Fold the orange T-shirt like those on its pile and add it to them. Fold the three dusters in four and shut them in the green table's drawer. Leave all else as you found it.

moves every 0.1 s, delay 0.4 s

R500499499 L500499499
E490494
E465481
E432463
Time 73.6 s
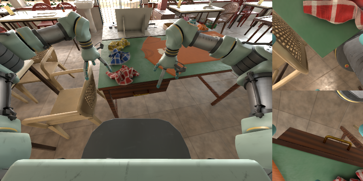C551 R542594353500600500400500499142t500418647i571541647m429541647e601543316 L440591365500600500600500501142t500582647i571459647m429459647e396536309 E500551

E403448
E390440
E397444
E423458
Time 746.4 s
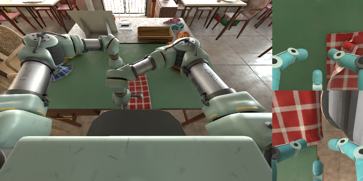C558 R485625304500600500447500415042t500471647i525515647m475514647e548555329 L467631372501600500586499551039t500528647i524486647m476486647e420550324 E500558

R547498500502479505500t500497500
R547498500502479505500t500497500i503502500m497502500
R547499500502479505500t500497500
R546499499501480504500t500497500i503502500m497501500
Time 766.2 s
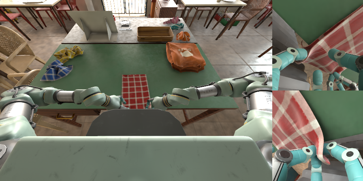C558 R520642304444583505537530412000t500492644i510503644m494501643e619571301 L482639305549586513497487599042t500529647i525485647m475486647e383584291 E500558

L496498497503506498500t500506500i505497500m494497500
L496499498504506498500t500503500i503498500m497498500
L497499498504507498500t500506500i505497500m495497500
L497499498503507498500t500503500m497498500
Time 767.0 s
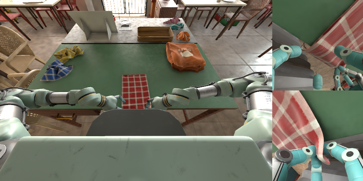C558 R520642304444583505537530412000t500492644i510503644m494501643e619571301 L479638305555582511510480597064t500540647i534480647m466480647e378581286 E500558

L500500499t500506500i506497500m494497500
L501502500t500503500i503498500m497498500
L502505500t500506500i505497500m494497500
L503507500t500503500m497498500
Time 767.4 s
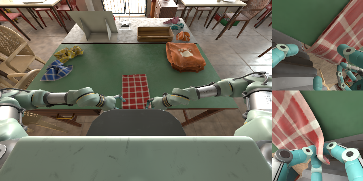C558 R520642304445583505537530412000t500492644i510503644m494501643e619571301 L479638304559580510517476596074t500546647i539477647m461477647e376580284 E500558

L503508500t500506500i505497500m495497500
L503509500
L504509500t500506500i505497500m495497500
L504509500
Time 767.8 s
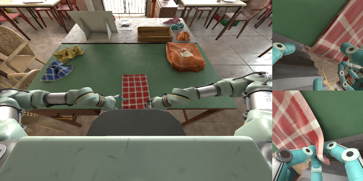C558 R520642304445583505537530412000t500492644i510503644m494501643e619571301 L479639304560580509519475595085t500551647i544475647m456475647e376580284 E500558

L505508501t500505500i505497500m495497500
L506507501
L507504501t500504500i504498500m496497500
L509502501m497498500
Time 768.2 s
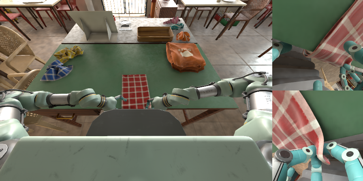C558 R520642304445583505537530412000t500492644i510503644m494501643e619571301 L480642305560580509519475595097t500557647i549472647m451472647e377582284 E500558

L512500501
L517499502501500500500e514506514
L522499502
L525499502
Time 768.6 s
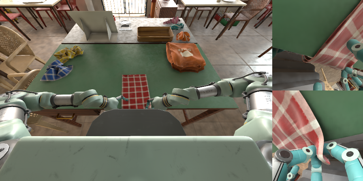C558 R520642304445583505537530412000t500492644i510503644m494501643e619571301 L482645305560580509519475595108t500562647i553469647m447469647e379585285 E500558

L523499502
L519498501
L512498500
hold
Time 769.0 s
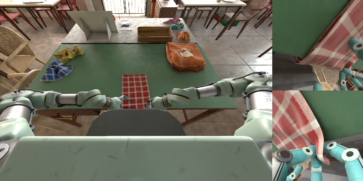C558 R520642304445583505537530412000t500492644i510503644m494501643e619571301 L486645306560580509519474595111t500564647i555468647m445468647e383587289 E500558

L502499499
hold
hold
L500499502t500496500i499501500m502501500
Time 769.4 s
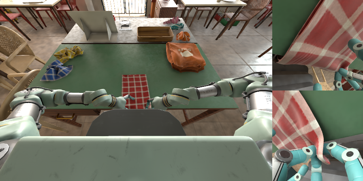C558 R520642304444583505537530412000t500492644i510503644m494501643e619571301 L493645307560580509519474595111t500564647i555468647m445468647e388590293 E500558

L500498503t500490500i491505501m510506501
L499497503t500496500i497501500m503502500
Lt500498499i498501499m503502499
L498497499i499502499m501501499
L497497498i498503499m503502499
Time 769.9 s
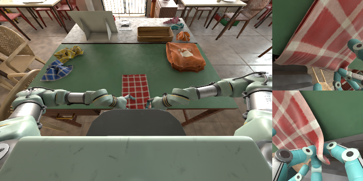C558 R520642304444583505537530412000t500492644i510503644m494501643e619571301 L493645307560580509519474595109t500562647i554469647m446468647e389590293 E500558

L496497497t500498500i497503500m503502500
L496497497t500496500i496504500m504503500
L497497497i496504500
L497498497t500497500m505503500
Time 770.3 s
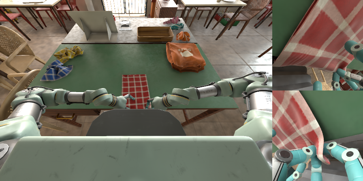C558 R520642304444583505537530412000t500492644i510503644m494501643e619571301 L493645308560580509519474595099t500558646i550470647m451472647e389590294 E500558

L497498498t500498500i496503500
L497498498t500494500i496503500m505502500
L497497498t500496500i496503500
L497497498t500495500i496503500m504502500
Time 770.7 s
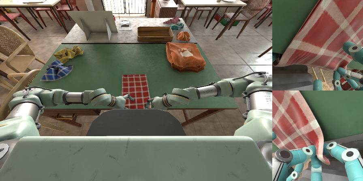C558 R520642304444583505537530412000t500492644i510503644m494501643e619571301 L492644307560580510519474595090t500554646i546473647m455475646e388589293 E500558

L497497498t500495500i496503500m503502500
L497497498i496503500m504503500
L497497498t500495500i496503500m504502500
Lt500495500i496503500m504502500
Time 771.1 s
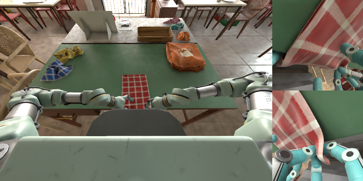C558 R520642304444583505537530412000t500492644i510503644m494501643e619571301 L491644307560580509519474595081t500549646i542475647m459476646e387589292 E500558

L498498498i496503500m504502500
L497498498t500496500i496503500m504503500
L497497498t500496500i496503500m504503500
L497497498t500496500i496503500m504503500
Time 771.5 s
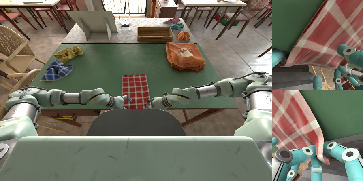C558 R520642304444583505537530412000t500492644i510503644m494501643e619571301 L490643306560580509519474595071t500544646i538478647m463479646e386588292 E500558

L497498499t500496500i496503500m504502500
L497498499t500496500i495503500m504502500
L497498499t500496500i495503500m504502500
L497498498t500496500i495503500m504502500
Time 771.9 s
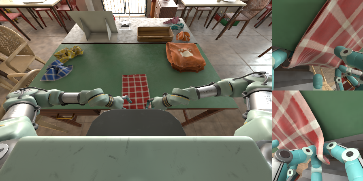C558 R520642304444583505537530412000t500492644i510503644m494501643e619571301 L489643306560580509519474595060t500539646i533480647m468482647e385588291 E500558

L497498498t500496500i495503500m504502500
L497498498t500496500i495504499m504502500
L497498499t500496500m504502500
L497498499t500496500i496504500m504502500
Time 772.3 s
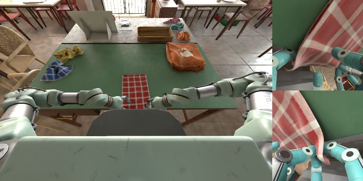C558 R520642304444583505537530412000t500492644i510503644m494501643e619571301 L488642306560580509519474595050t500534646i528483647m472484647e384587290 E500558

L497498499t500496500i496503500m504502500
Lt500496500
L498498499t500496501m502501500
Lt500494498i491506496m509505496
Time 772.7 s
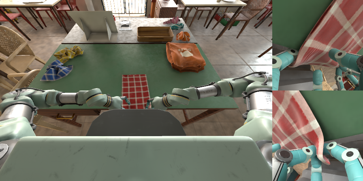C558 R520642304444583505537530412000t500492644i510503644m494501643e619571301 L487642306560580509519474595039t500529646i523486646m477486647e383586290 E500558

Lt500486494i481512490m519511490
Lt500500501i501501500m499500500
Lt500504502i507497503m493496503
Li512494506m488493506
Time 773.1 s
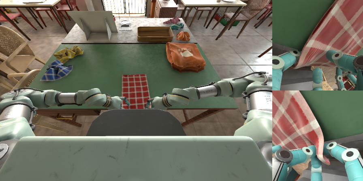C558 R520642304444583505537530412000t500492644i510503644m494501643e619571301 L486642306560580509519474595031t500524647i520487647m480488646e383586289 E500558

Li508496503m495497503
Li506498502m498499501
Li505499501
hold
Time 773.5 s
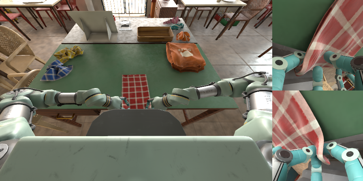C558 R520642304444583505537530412000t500492644i510503644m494501643e619571301 L486642306560580509519474595023t500522646i515490645m483490645e382586289 E500558

Li502501501
hold
Li500502500m501500500
Lt500493498i490507496m509505496
L500499499t500485494i480512489m520511490
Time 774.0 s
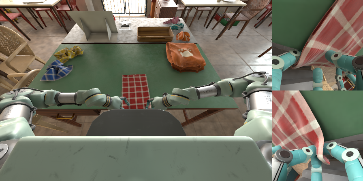C558 R520642304444583505537530412000t500492644i510503644m494501643e619571301 L486642306560580509519474595032t500523646i522487648m480488647e382586289 E500558

Lt500478489i472517481m527516482
Lt500485493i482512488m518510489
Lt500492497i488506494m511505494
L500499498t500491496i484507492m515506492
Lt500483489i475512481m524512482
Lt500481488i474513480m525513480
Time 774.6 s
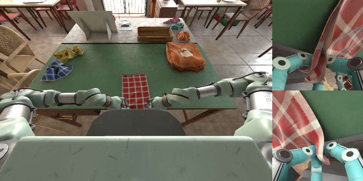C558 R520642304444583505537530412000t500492644i510503644m494501643e619571301 L486642306560580509519474595001t500509641i509497640m493498640e382586289 E500558

Lt500480487i473514478m526513478
Li472514478
hold
L499499499
Lt500480487i472514477
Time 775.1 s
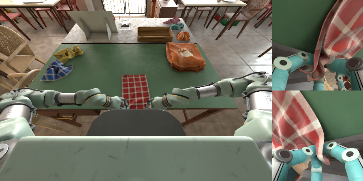C558 R520642304444583505537530412000t500492644i510503644m494501643e619571301 L486642306560580509519474595000t500508642i509497641m494499641e382586289 E500558

hold
Lm526513478
hold
Lt500480486
Li471514476
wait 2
R499495500499501498500 L500495500499500502500e503494508
R499491502498502497500 L500491501499501504500e506489514
R498485505497503495500 L500485504498501507500
R498481507496504493500 L500481506497501509500
R498478507495505492500e484476520 L501478508497501511500
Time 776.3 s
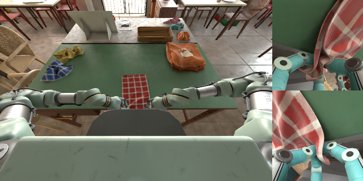C558 R520642304444583505537530412000t500492644i510503644m494501643e619571301 L486642305560580509519474595000t500508642i509497642m494499641e382586289 E500558

R498476508495505491500e481471522 L501476508497501511500
R498476508494505491500e482472520 L500476508497502512500
R498477508495505491500e481472519 L500477507496502511500
R498480506495504492500e484478515 L500480506497502510500
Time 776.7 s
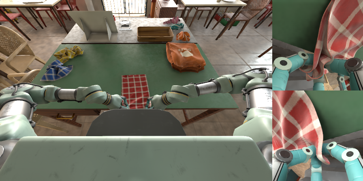C558 R520639306449586504535525410000t500492644i510503644m494501643e617567304 L486639307555583507521477595000t500508642i509497642m494499641e384582294 E500558

R498484505496503494500e488483511 L500484504497501508500
R499489502e492489506 L500489502
R500494501499501498500e495495503
R500497499
